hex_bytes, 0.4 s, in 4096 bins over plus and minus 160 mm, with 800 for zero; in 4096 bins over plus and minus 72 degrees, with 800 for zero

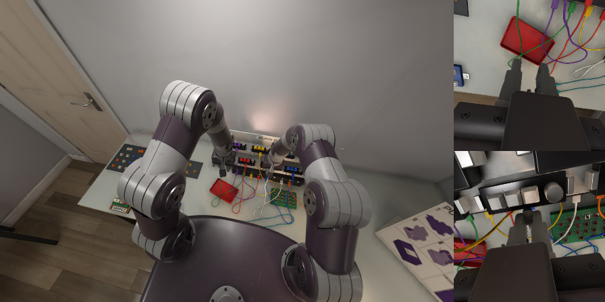R 227 790 437, 2 100 7, 97 0 -22, 11. L -10 676 394, 2 100 8, 98 0 -22, 23. Base. Camera 908, 0 81 59, 100 0 0

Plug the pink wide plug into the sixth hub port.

8A48048057F981980BFF97F17FE7F9800800800C04800800800
